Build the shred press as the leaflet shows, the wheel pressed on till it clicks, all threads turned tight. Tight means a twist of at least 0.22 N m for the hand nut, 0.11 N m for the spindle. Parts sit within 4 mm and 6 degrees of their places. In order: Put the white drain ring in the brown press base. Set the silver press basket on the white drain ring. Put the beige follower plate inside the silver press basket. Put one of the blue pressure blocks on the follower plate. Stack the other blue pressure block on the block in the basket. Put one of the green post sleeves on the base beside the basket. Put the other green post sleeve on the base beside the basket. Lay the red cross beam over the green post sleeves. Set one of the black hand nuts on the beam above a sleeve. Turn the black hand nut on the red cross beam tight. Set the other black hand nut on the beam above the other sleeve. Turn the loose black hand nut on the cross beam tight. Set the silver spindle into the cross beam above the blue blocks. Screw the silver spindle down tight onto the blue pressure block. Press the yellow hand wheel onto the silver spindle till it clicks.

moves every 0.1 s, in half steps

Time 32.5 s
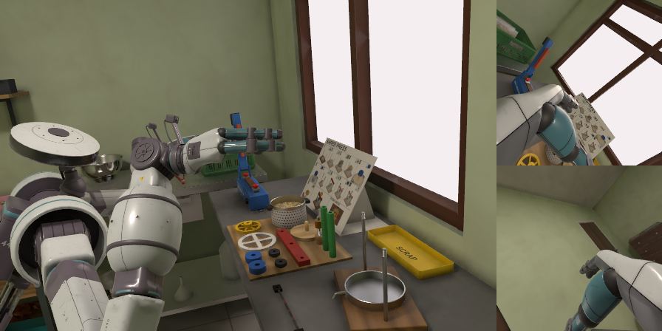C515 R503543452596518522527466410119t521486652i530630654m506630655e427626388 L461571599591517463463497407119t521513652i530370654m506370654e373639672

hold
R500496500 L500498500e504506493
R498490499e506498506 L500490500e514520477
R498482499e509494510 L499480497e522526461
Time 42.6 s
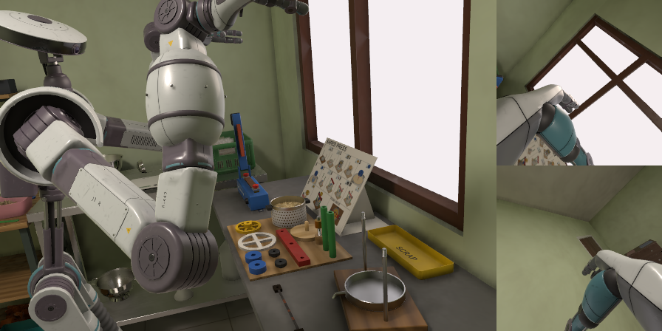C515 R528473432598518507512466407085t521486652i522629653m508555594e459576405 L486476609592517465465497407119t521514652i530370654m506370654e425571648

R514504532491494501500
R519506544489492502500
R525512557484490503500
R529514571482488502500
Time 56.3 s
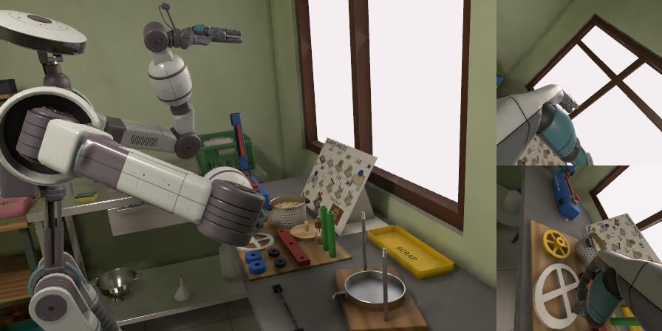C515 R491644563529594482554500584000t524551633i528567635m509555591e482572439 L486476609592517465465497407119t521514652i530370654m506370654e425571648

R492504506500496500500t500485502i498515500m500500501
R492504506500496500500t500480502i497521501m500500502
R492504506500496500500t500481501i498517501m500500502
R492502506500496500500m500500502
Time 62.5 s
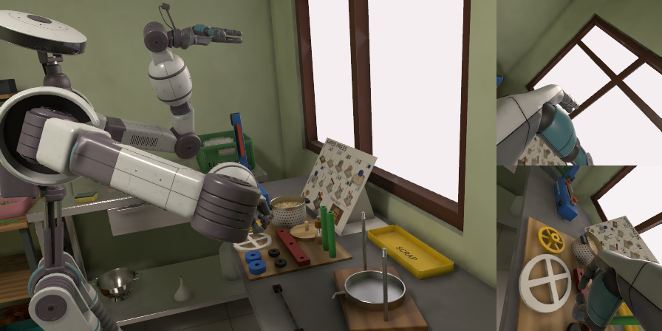C515 R496640558528595485548500588003t524541633i526575636m509554592e481566430 L486476609592517465465497407119t521514652i530370654m506370654e425571648

R484506516506498508500t500489501i499511499
R484506516505498510500t500489501i499511499
R482506515503498510500t500491500i499508500
R482506515504498508500
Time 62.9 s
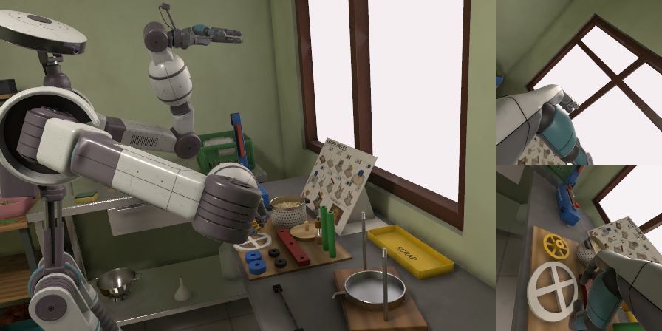C515 R493641562522597488547500588020t524530634i525587635m509554592e481567432 L486476609592517465465497407119t521514652i530370654m506370654e425571648

R484508516506498508500t500498499
R484506516506498508500
R482506515506496508500
R482506515504496508500
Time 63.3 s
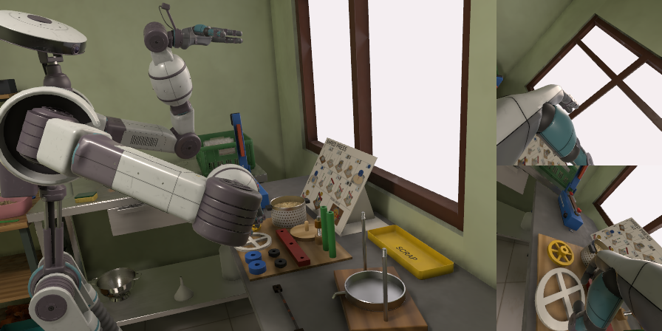C515 R488643565516598492545500590023t524528633i525588635m509554592e481569433 L486476609592517465465497407119t521514652i530370654m506370654e425571648

R484506516503498510500
R485506514505498510500e504500508
R485508512504498508500e503500505
R491506508503498505500
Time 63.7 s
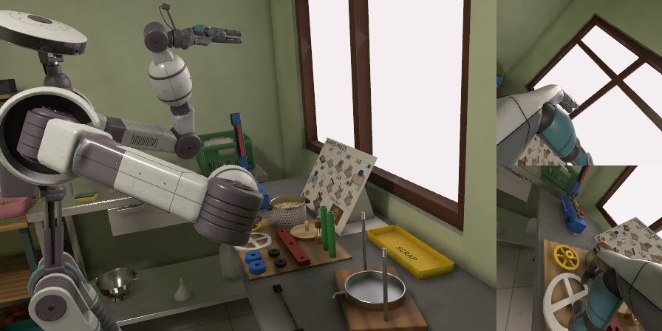C515 R485644569510599495543500590023t524528633i525588635m509554592e481570434 L486476609592517465465497407119t521514652i530370654m506370654e425572648

R496500505
hold
hold
hold
R501518498
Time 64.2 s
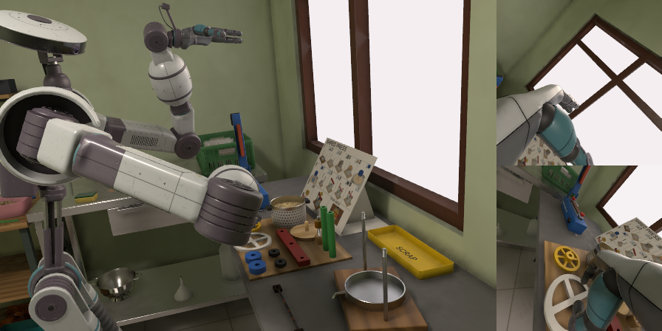C515 R485644569510599495543500590023t524528633i525588635m509554592e481570434 L486476609592517465465497407119t521514652i530370654m506370654e425571648

R501536496
R501544496
R503540499
R503534499
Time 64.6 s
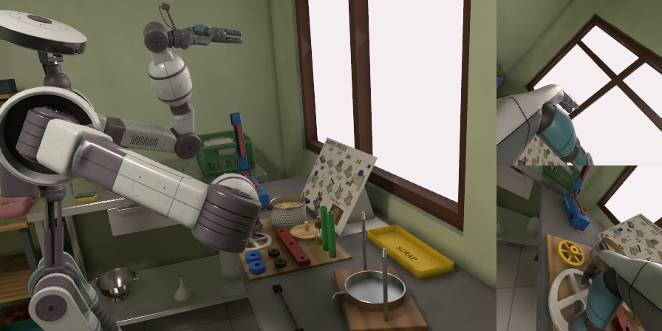C515 R485652568510599495543500590023t524528633i525588635m509554592e480574434 L486476609592517465465497407119t521514652i530370654m506370654e425571648

R501524498
R500510500
hold
hold
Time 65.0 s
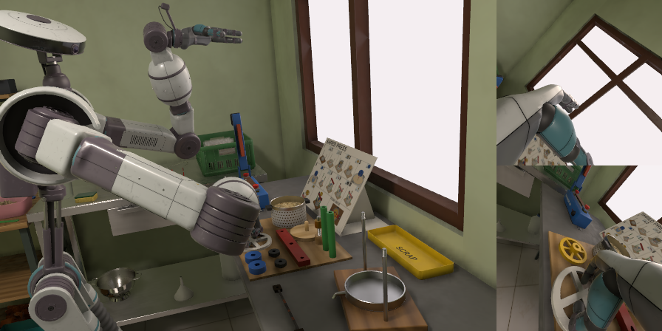C515 R485654568509599495543501590023t523528633i525588635m509554592e479575435 L486476609592517465465497407119t521514652i530370654m506370654e425572648

Rt501500501
Rt501501501i500498500
Rt501505500i501495500
R501506498
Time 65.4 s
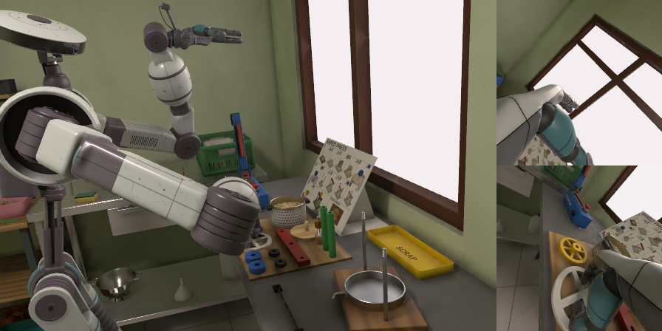C515 R485654568509599495543501590021t523528633i525586635m509554592e479575435 L486476609592517465465497407119t521514652i530370654m506370654e425572648

R503504499503502499500i500495500
R502502501t501501499i500499499
R500502500t501503499i500497499m500500498
Rt501505498i501495497m500499496
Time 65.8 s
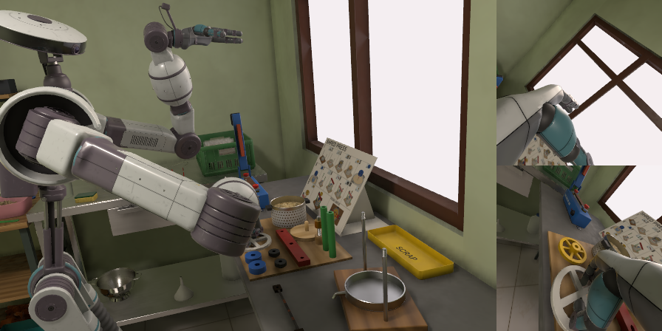C515 R485655568509599495544501590017t523531633i526583635m509554591e479575435 L486476609592517465465497407119t521514652i530370654m506370654e425572648

Rt501506499i501495498
Rt501507498i501494498m500500496
Rt501506499m500500496
Ri501494499m500500496
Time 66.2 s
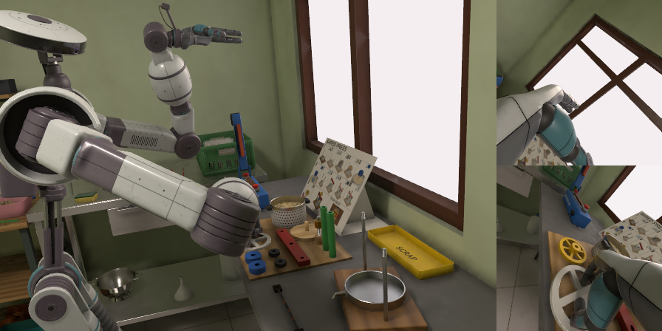C515 R485654568509599495544500590013t523534633i526580634m509554586e479575435 L486476609592516465465497407119t521514652i530370654m506370654e425571648

Rt502506499m500500496
Ri501494499m500500496
Rt502507498m500500496
hold
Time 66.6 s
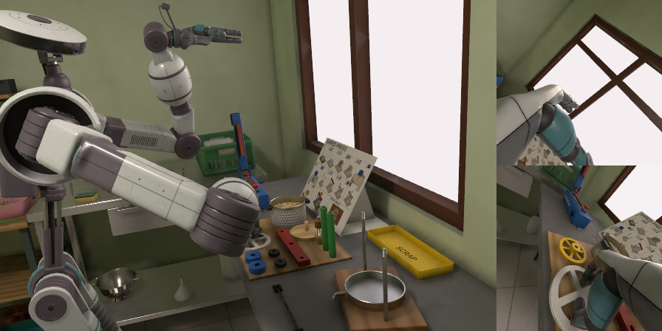C515 R485654568510599495544500590012t523534633i526580635m509554582e479575434 L486476609592516465465497407119t521514652i530370654m506370654e425571648

Rm500501498
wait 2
R500500500m500501499
R500496500e504490501
R500490500t502505498i501495498m500501499e506488500
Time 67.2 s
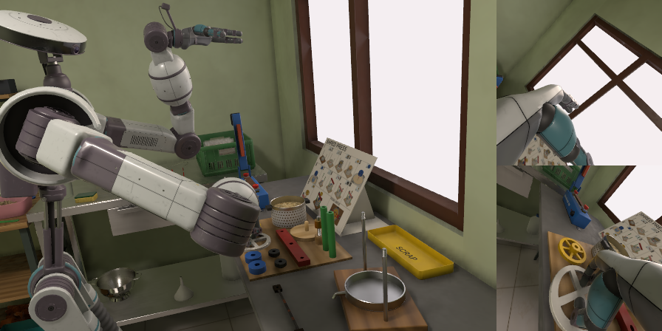C515 R485654568509599495544500590012t524535633i526580635m509555579e479575434 L486476609592517465465497407119t521514652i530370654m506370654e425572648

R500484500t501503499i500497499
R498484499t501502499i500498499
R500480500m500500501
R500482500m500499502
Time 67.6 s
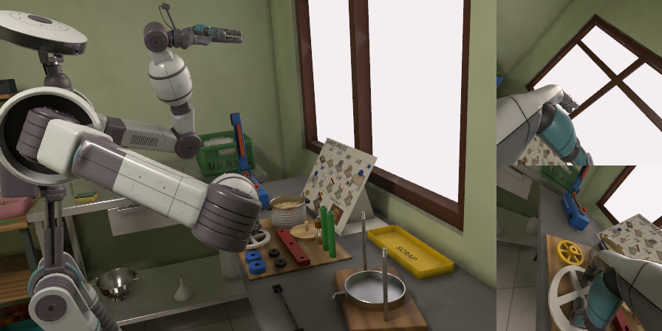C515 R485650568510599496544500590013t524534634i526580635m509556579e480573434 L486476609592516465465497407119t521514652i530370654m506370654e425571648

R500484500
hold
R500496500t500503498i500497499
Rt500504498m500501500
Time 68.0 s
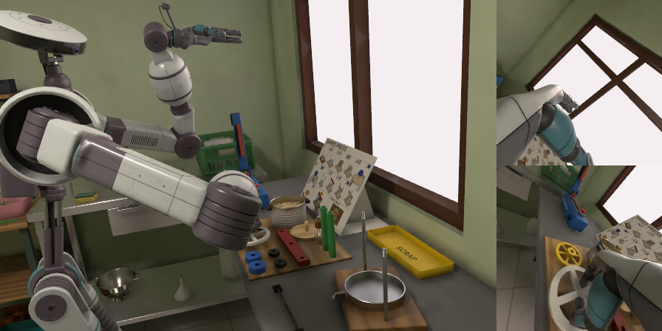C515 R485648568510599496544500590012t524534633i526580635m509555580e480572434 L486476609592517465465497407119t521514652i530370654m506370654e425571648

Ri501496499m500501499
R500496500t501505498i501495498
R500484500t501506498i501494498m500500499
R504470499t501506497m500500499
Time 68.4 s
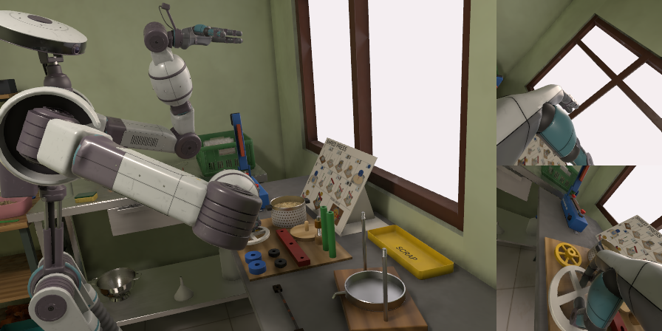C515 R485647568510599496544500590013t524535633i526580635m509556580e480571434 L486476609592517465465497407119t521514652i530370654m506370654e425571648

R518460496t500508497i501493498
R532458488499502502500
R546456471499504502500
R553454457500504500500e495454458
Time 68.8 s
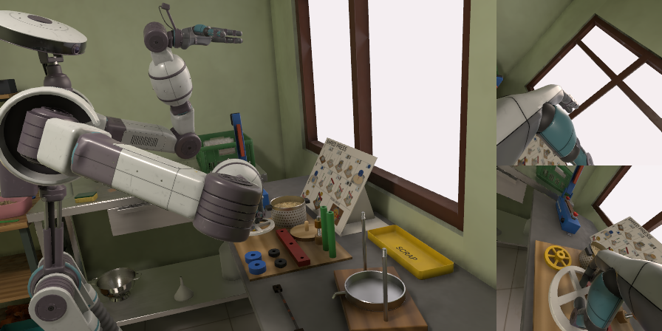C515 R491638565509599495545500589012t524535633i526580636m509556579e481565430 L486476609592516465465497407119t521514652i530370654m506370654e425571648

R550462441500506500500e486454447
R543472430499506502500e476462439
R535484421501508503500e468468432
R530492417502508501500
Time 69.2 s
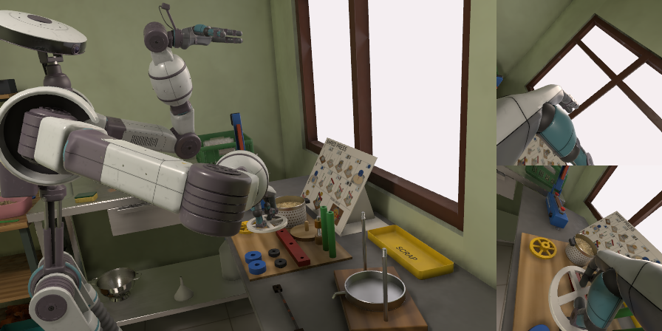C515 R501631551508600495549500587012t524535633i526580636m509556579e476556417 L486476609592516464464497407119t521514652i530370654m506370654e425571648

R525500415499508502500
R523500415499508502500
R519506413499508502500
R519508413500508500500
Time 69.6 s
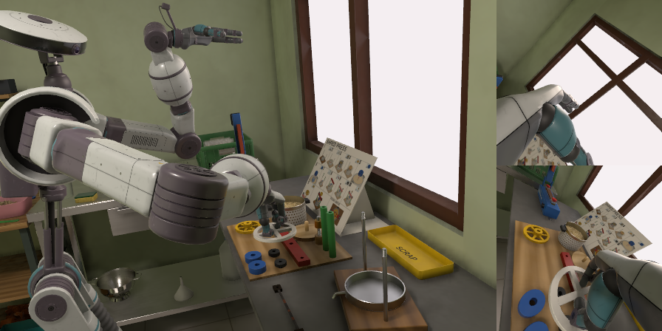C515 R506632532507600495554500584012t524535633i526580636m509556579e467552403 L486476609592517464464497407119t521514652i530370654m506370654e425572648

R521508414500508500500e455472447
R523510415499510502500
R525510415497510501500
R526510416497510501500
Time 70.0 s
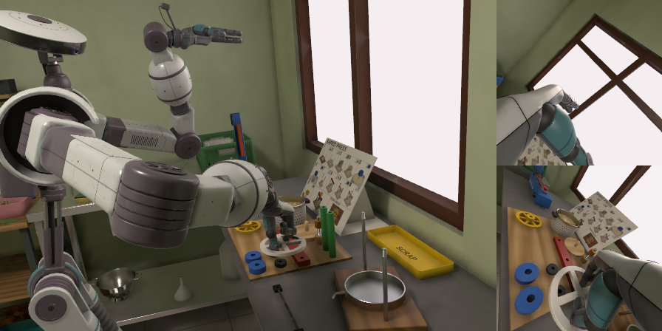C515 R511634514506600494560501580012t524535633i526580636m509556579e457547391 L486476609592517464464497407119t521514652i530370654m506370654e425572648

R528508417499510502500
R530508417500508500500
R536506419500508500500
R540504421499510502500
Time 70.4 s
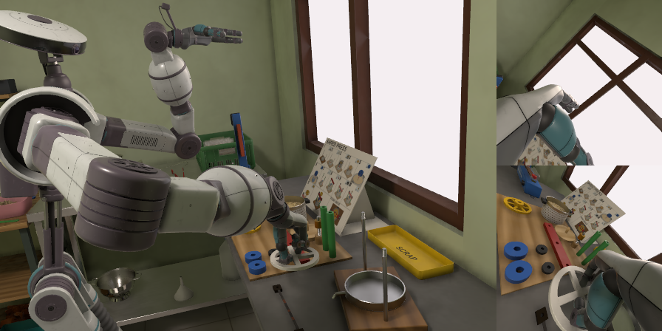C515 R517635496506600494565501576012t524535633i526580636m509556579e448542383 L486476609592516464464497407119t521514652i530370654m506370654e425572648

R547502425499510502500
R555500432500508500500
R563496439500508500500
R569490445498508499500
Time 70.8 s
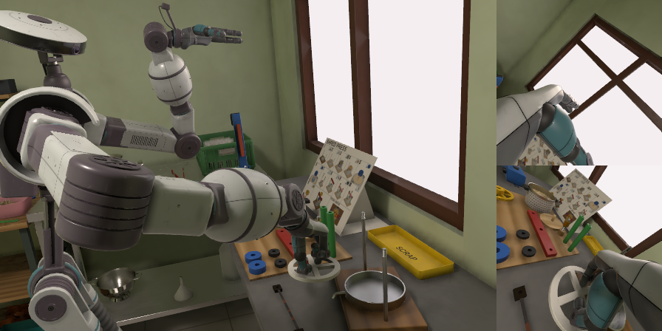C515 R529636481504600494570502572012t524535633i526580636m509556579e444540381 L486476609592517465465497407119t521514652i530370654m506370654e425572648

R574486456498508499500e514494509
R577484465500508500500
R583482473500508500500
R583484480498506499500
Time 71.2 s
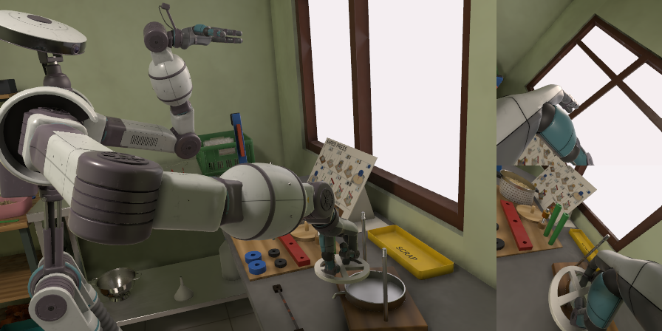C515 R546632473503600493574502567012t524535633i526580636m509556579e448540383 L486476609592517465465497407119t521514652i530370654m506370654e425571648

R577484486498504499500
R566490491500504500500
R553498495
R537506498
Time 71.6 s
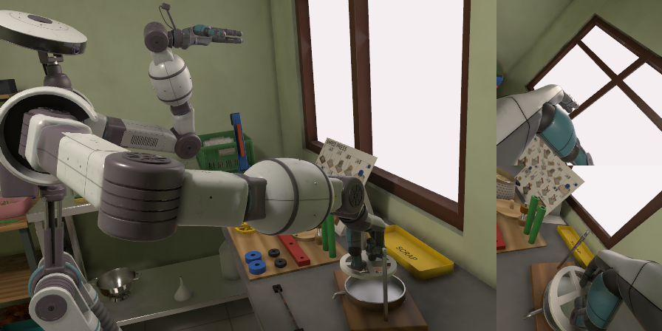C515 R560631471502600493575503566012t524535633i526580636m509556579e455542389 L486476609592517465465497407119t521514652i530370654m506370654e425571648

R519514500
R506518500
R501518498
R498516499
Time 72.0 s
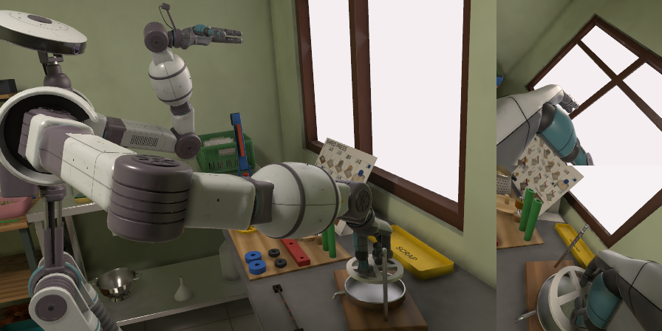C515 R563634470503600493576502565012t524535633i526580636m509556579e457544391 L486476609592517465465497407119t521514652i530370654m506370654e425571648

R497510501
R499504502
hold
hold
hold
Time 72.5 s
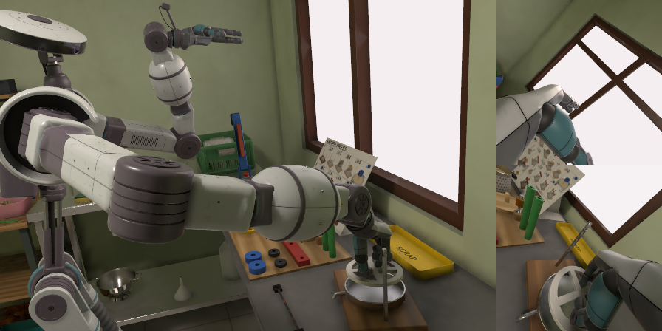C515 R563635470503600493576502565012t524535633i526580636m509556579e457544391 L486476609592517465465497407119t521514652i530370654m506370654e425571648

R499512502
R499526502500502500500
R497534501e506504506
R499534502501502498500
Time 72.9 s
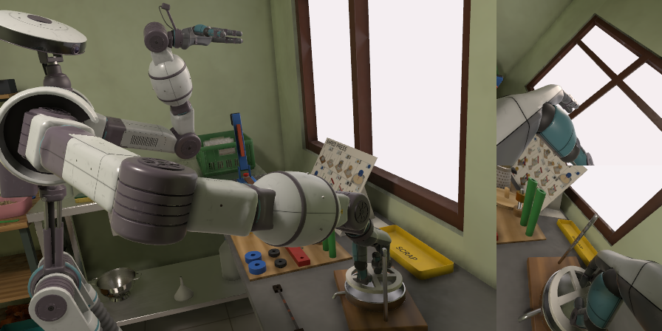C515 R563641471503600493576502565012t524535633i526580636m509556579e458545392 L486476609592517465465497407119t521514652i530370654m506370654e425572648

R499526502
R498520499
R502508501
R503504503
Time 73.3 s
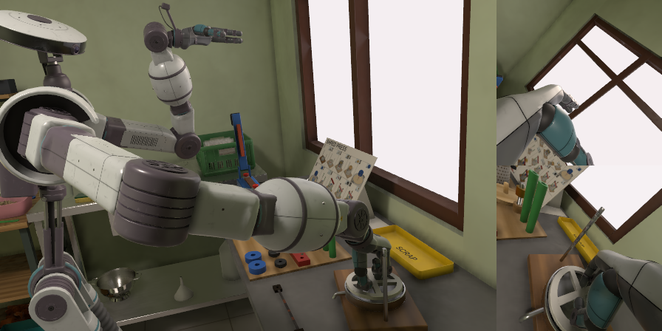C515 R563645471504600493576502564012t524535633i526580636m509556579e458547393 L486476609592517465465497407119t521514652i530370654m506370654e425571648

R499502504
R496502501
R495500496
R498500493
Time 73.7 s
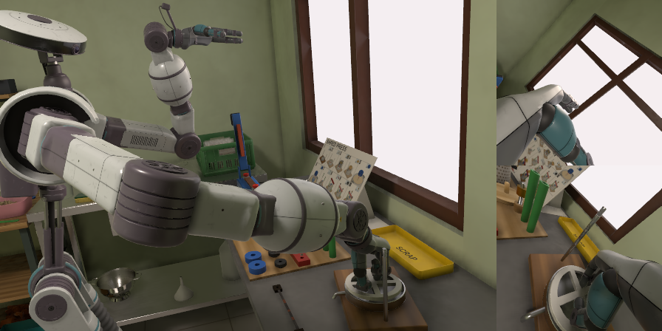C515 R562645471504600493576502564012t524535633i526580636m509556579e458547393 L486476609592517465465497407119t521514652i530370654m506370654e425571648

R504502495
R507504498
R503516503
R499526504
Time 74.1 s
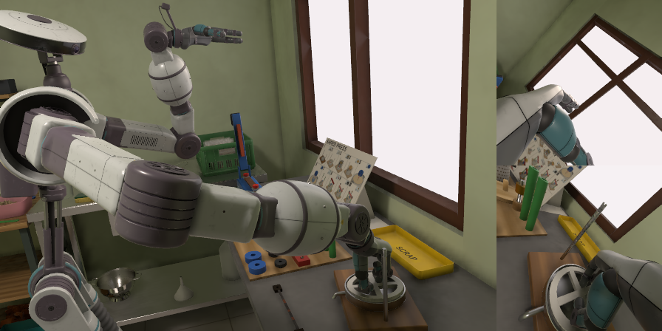C515 R563647471504600493576502564012t524535633i526580636m509556579e459547393 L486476609592517465465497407119t521514652i530370654m506370654e425571648

R497526503
R499516502
hold
R498504499
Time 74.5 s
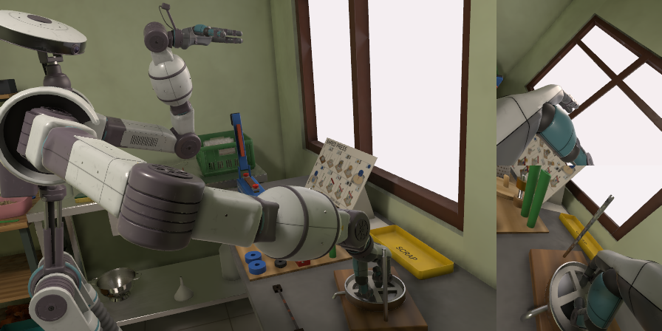C515 R563650471504600493576501564012t523535634i526580635m509556579e459549394 L486476609592517465465497407119t521514652i530370654m506370654e425571648

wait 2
R498498499t501503499i501496499
R498496499t500501500i500499500
R500496500t500499500i500501500
hold
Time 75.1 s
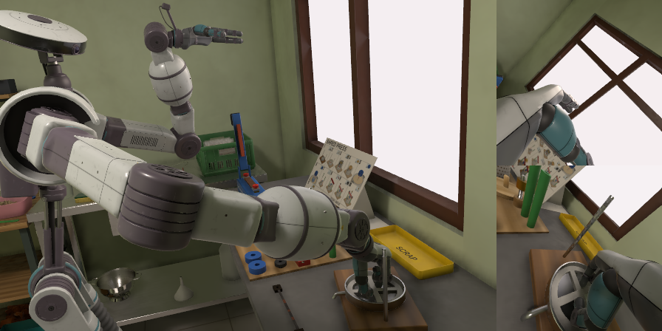C515 R563650471504600493577501564013t523535634i526580636m509556579e459549394 L487476609592517465465497407119t521514652i530370654m506370654e425572648

Rt500498500i500502500
Rt500498500
Rt500495500i499506500m500499506
Rt501496500m500498509
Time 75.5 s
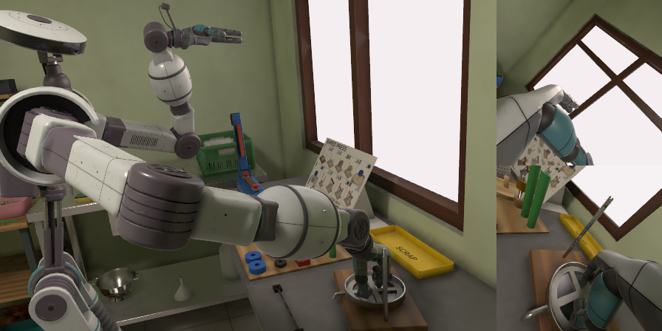C515 R563650471504600493576502564016t523532634i526583636m509555580e459549394 L486476609592517465465497407119t521514652i530370654m506370654e425571648

Rm500498509
R500496500m500500507
R498476499m500501505
R497454501
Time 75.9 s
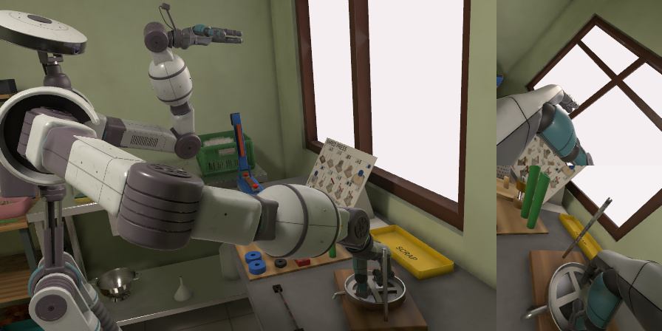C515 R563648471504600493577502564020t524530634i525587636m509554591e459548393 L486476609592517465465497407119t521514652i530370654m506370654e425572648

R497432503m500500502
R492422506501500498500
R478414514502498488500e470466469
R460420524501496477500
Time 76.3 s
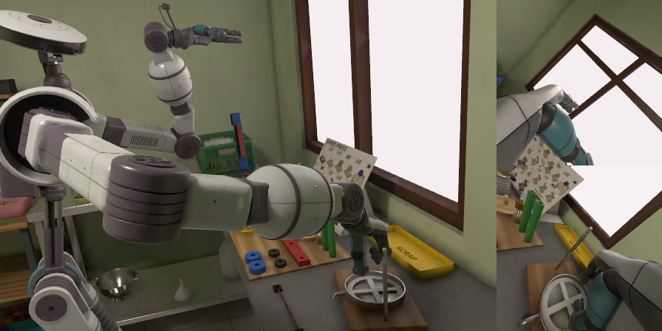C515 R561632473508599494576498565020t524529634i525587636m509554593e455542389 L487476609592516465464497407119t521514652i530370654m506370654e425571648

R449436531502494469500
R445452536503494465500
R444468540503494465500
R448478541505494468500
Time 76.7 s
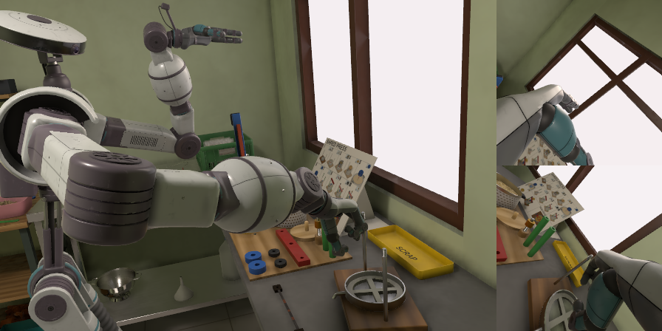C515 R550620480532595496571479567020t524529634i525587636m509554593e445539381 L486476609592516464464497407119t521514652i530370654m506370654e425572648

R454486543505494468500
R457490545507494468500
R461492552507494467500
R465492560509494467500
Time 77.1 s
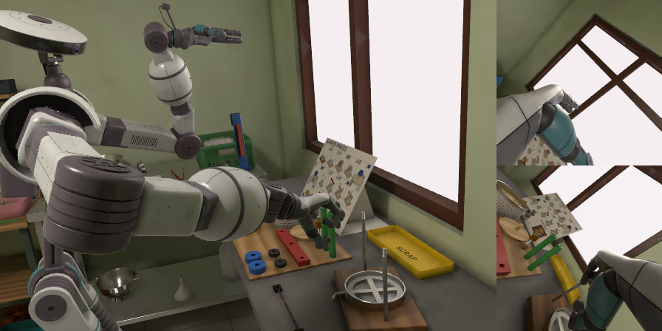C515 R543616489551586501562462569020t524529634i525587636m509554593e441541379 L486476609592517465464497407119t521514652i530370654m506370654e425572648

R472494577510492470500
R484496592511490474500
R492502603511488485500
R499502609510488495500
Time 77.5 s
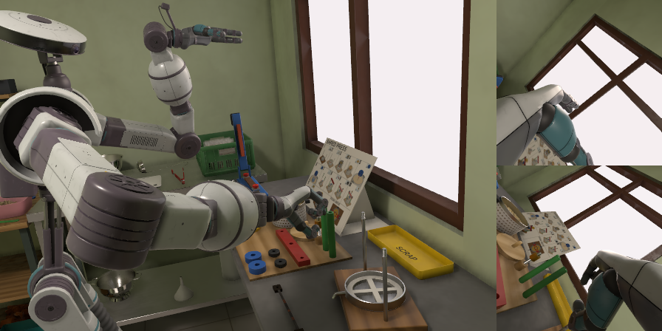C515 R538614509568573513547444568020t524529634i525587636m509554593e447550384 L486476609592517465465497407119t521514652i530370654m506370654e425571648

R499500609508490501500
R493500607508490501500
R487500606506488500500
R485500607506488502500e547538560
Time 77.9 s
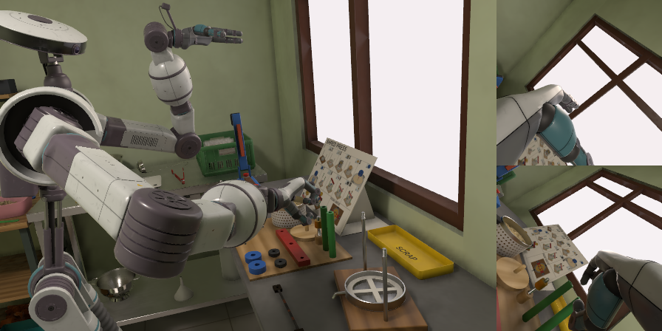C515 R537614530566572521543441568020t524529634i525587636m509554593e458561396 L486476609592517465465497407119t521514652i530370654m506370654e425571648

R483498606507490504500e546534562
R481498606507490504500e544534563
R478502602502490511500e549520567
R480496597497490522500e558492571
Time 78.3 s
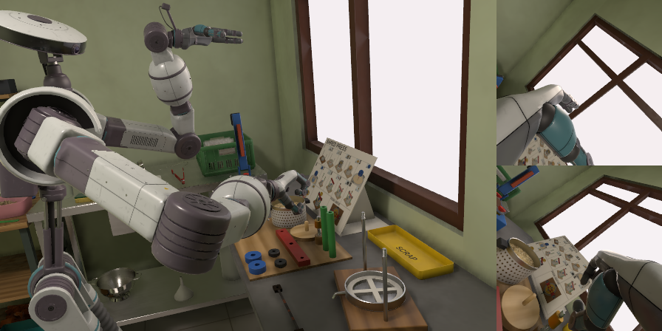C515 R533614554562573529539440569020t524529634i525587636m509554593e468568411 L486476609592517465465497406119t521514652i530370654m506370654e425572648

R485492588490492530500e563468574
R486496580487494533500e563454576
R486494573484494535500e558448577
R488496568482496534500e556446578
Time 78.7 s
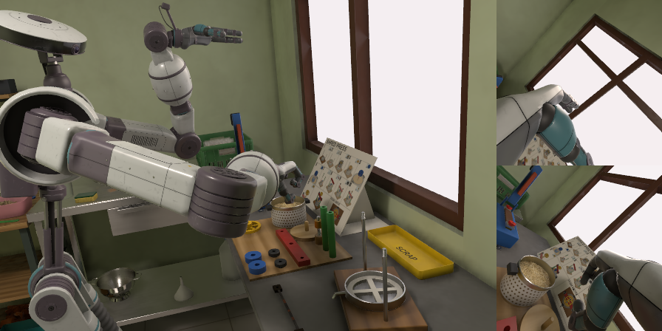C515 R528614574540588524548457576020t524529634i525587636m509554593e481559427 L486476609592516465465497406119t521514652i530370654m506370654e425571648

R486498567482496534500e552446583
R485500569480496533500e548448590
R486496571481496532500e543450597
R483502575481496532500e537458601
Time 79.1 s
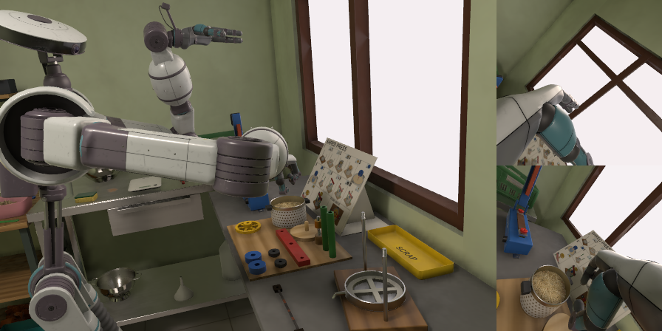C515 R525614586520597513553478582020t524529634i525587636m509554593e491549446 L486476609592516465465497406119t521514652i530370654m506370654e425571648

R482506572482496528500e529470601
R483504568485498520500e520480591
R485508556489500513500e511492573
R488514540496500507500e506504551
